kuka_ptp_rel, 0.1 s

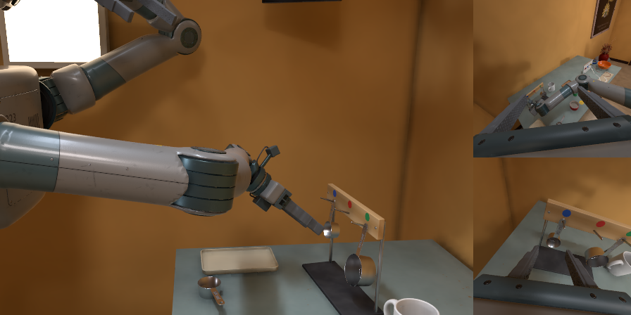R joints 82 1 -98 85 -148 77 79, 752 136 937, 76 7 -65, 22 -96 15, 67. L joints 113 31 -23 137 -77 114 77, 373 129 1431, 72 -48 -50, -55 -83 0, 128. Torso joints 715. Camera 524 -894 1371, 4 97 -24, 100 -4 1

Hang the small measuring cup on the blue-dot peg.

R: PTP_REL {A1 0.72, A2 0.50, A3 0.09, A4 3.12, A5 0.50, A6 2.18, A7 1.29}
L: PTP_REL {A1 -0.08, A2 0.03, A3 0.02, A4 0.12, A5 0.01, A6 -0.03, A7 0.05}
